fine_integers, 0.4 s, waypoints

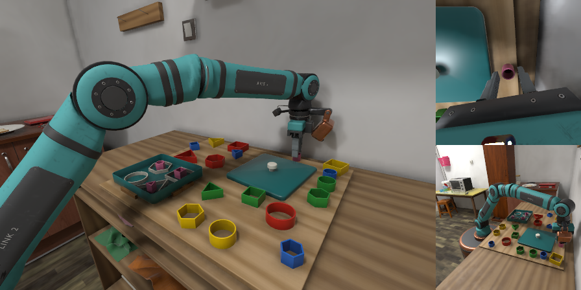R 993 -230 47, 4 1 -100, 97 22 4, 40. Base. Camera 304 -543 340, 65 68 -34, 71 -70 -5
99297,-23013,4731,19387,24346,535,3961,0,0,0

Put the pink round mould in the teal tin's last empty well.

99273,-23021,3955,19381,24338,535,3961,5,-3,0
